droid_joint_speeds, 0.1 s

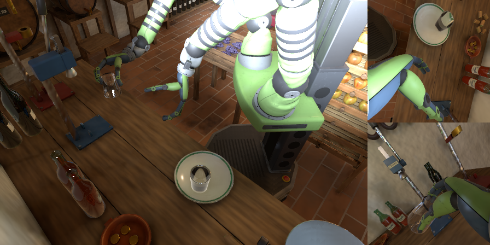R joints -4 53 8 94 -54 -37 80, 748 104 186, 6 94 -34, 98 0 18, 64, tips 15 -2 145, 23 77 144, 6 78 144. L joints -4 14 15 137 98 -51 78, 545 258 193, 88 22 -42, 47 -31 83, 113, tips 15 23 143, 23 -105 144, 6 -105 144. Torso joints 456. Camera 456 921 810, -1 -67 -74, -100 3 -1

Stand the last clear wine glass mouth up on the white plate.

[0.03, 0.10, 0.16, 0.12, 0.22, -0.34, 0.19, 0.58, 0.000, 0.000, 0.000, 0.000, 0.000, 0.000, 0.000, 0.000, 0.000, 0.05, 0.07, 0.01, -0.09, -0.63, 0.47, 0.55, 0.04, 0.000, 0.000, 0.000, 0.000, 0.000, 0.000, 0.000, 0.000, 0.000, -0.009]
